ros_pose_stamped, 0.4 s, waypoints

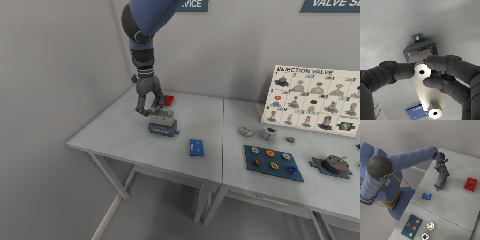R 620 158 115, 1 0 -100, 85 -52 1, 12, tips 0 -18 157, 15 17 158, -15 15 158. Base. Head 3 40. Camera 140 3 478, 76 4 -65, 5 -100 0
pose: {position: {x: 0.6201, y: 0.1576, z: 0.1151}, orientation: {x: 0.873, y: 0.488, z: 0.004, w: 0.001}}
gripper: {position: 0.0119}
thumb: {thumb_x: 0.0000, thumb_y: -0.0184, thumb_z: 0.1568}
index: {index_x: 0.0152, index_y: 0.0168, index_z: 0.1583}
middle: {middle_x: -0.0152, middle_y: 0.0151, middle_z: 0.1576}
base: {forward: 0.0000, left: 0.0000, turn_left: 0.000}
head: {pan: 0.053, tilt: 0.701}

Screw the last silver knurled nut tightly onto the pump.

pose: {position: {x: 0.6221, y: 0.1577, z: 0.1151}, orientation: {x: 0.996, y: 0.090, z: 0.003, w: 0.002}}
gripper: {position: 0.0000}
thumb: {thumb_x: 0.0000, thumb_y: -0.0071, thumb_z: 0.1510}
index: {index_x: 0.0152, index_y: 0.0074, index_z: 0.1546}
middle: {middle_x: -0.0152, middle_y: 0.0072, middle_z: 0.1549}
base: {forward: 0.0000, left: -0.0001, turn_left: -0.001}
head: {pan: 0.055, tilt: 0.701}
